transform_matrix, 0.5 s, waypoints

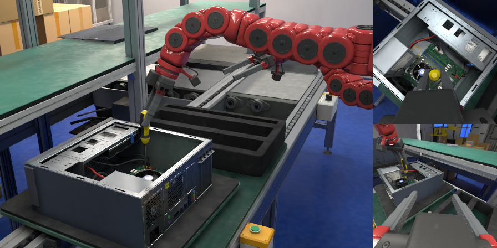R 703 -182 1126, 70 64 -32, 67 -74 -4, 80. L 814 190 1083, 35 27 -90, 66 -75 4, 23. Camera 237 1121 1518, 40 -83 -38, -90 -43 -1
right matrix: 0.263 0.668 0.697 0.703 0.185 -0.744 0.642 -0.182 0.947 -0.039 -0.319 1.126; gripper: 0.080
left matrix: 0.663 0.660 0.355 0.814 0.604 -0.751 0.267 0.190 0.442 0.037 -0.896 1.083; gripper: 0.023

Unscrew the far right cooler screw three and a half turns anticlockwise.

right matrix: 0.260 0.668 0.697 0.703 0.186 -0.743 0.643 -0.182 0.947 -0.038 -0.318 1.127
left matrix: 0.657 0.662 0.362 0.813 0.606 -0.748 0.269 0.189 0.448 0.043 -0.893 1.089; gripper: 0.000
